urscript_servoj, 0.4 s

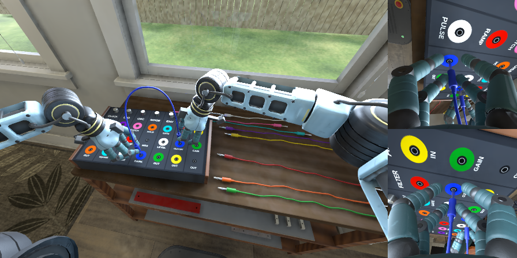R joints 92 9 -94 80 -79 67 55, 469 106 109, -1 35 -94, -97 -24 -7, 25, tips 19 -21 131, 19 20 131, -19 12 133, -19 -13 133. L joints 104 92 -106 133 -86 68 56, 386 269 108, 21 -30 -93, 94 31 12, 23, tips 19 20 131, 19 -20 131, -19 -13 134, -19 12 133. Torso joints 597. Base. Camera 131 16 536, 66 12 -75, 18 -98 0
servoj([1.6118, 0.1547, -1.6493, 1.4000, -1.3848, 1.1746, 0.9595]) # right
rq_move(198) # right
set_thumb([0.019, -0.021, 0.131]) # right
set_index([0.019, 0.020, 0.131]) # right
set_middle([-0.019, 0.012, 0.133]) # right
set_ring([-0.019, -0.013, 0.133]) # right
servoj([1.8119, 1.6104, -1.8497, 2.3198, -1.5096, 1.1830, 0.9823]) # left
rq_move(202) # left
set_thumb([0.019, 0.020, 0.131]) # left
set_index([0.019, -0.020, 0.131]) # left
set_middle([-0.019, -0.013, 0.134]) # left
set_ring([-0.019, 0.012, 0.133]) # left
set_torso([0.597])
set_base([0.000, 0.000, 0.0000])

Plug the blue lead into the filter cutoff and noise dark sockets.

servoj([1.5917, 0.1503, -1.6637, 1.3938, -1.3989, 1.1544, 0.9555]) # right
set_middle([-0.019, -0.006, 0.125]) # right
set_ring([-0.019, 0.004, 0.126]) # right
servoj([1.7858, 1.6056, -1.8685, 2.3168, -1.5386, 1.1486, 0.9821]) # left
set_middle([-0.019, 0.002, 0.127]) # left
set_ring([-0.019, -0.002, 0.127]) # left
